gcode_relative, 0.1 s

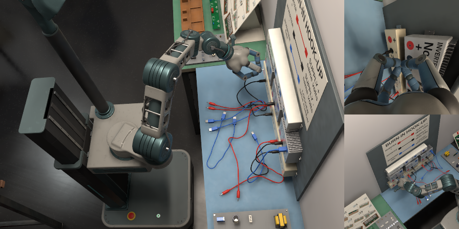R 606 260 187, 71 -2 -71, 48 -72 50, 6, tips 0 -15 154, 9 0 151, 0 10 152, -13 0 153. Base. Camera 469 -579 1377, -15 48 -87, 99 3 -16

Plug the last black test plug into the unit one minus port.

G91 G1 X2.4 Y0.7 Z0.5 A-0.1 B0.6 C-0.6 S0.0
